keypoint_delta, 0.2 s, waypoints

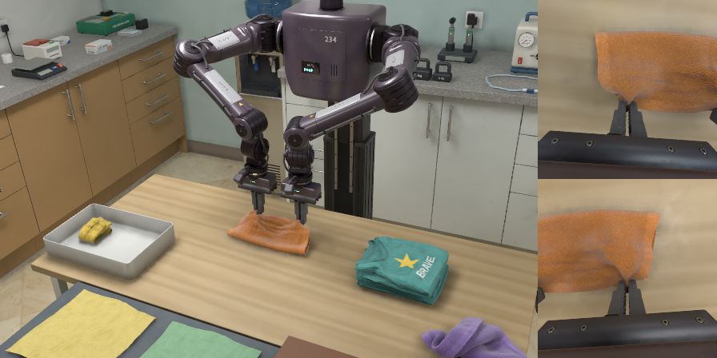R -79 930 1536, 0 100 -1, -88 0 47, 4. L 48 930 1468, -1 100 -1, -88 0 47, 4. Base. Camera 985, -2 47 88, 100 5 0

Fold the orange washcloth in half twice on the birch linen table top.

R489476481492500498500500493 L492475480500500491492500496 B499500500
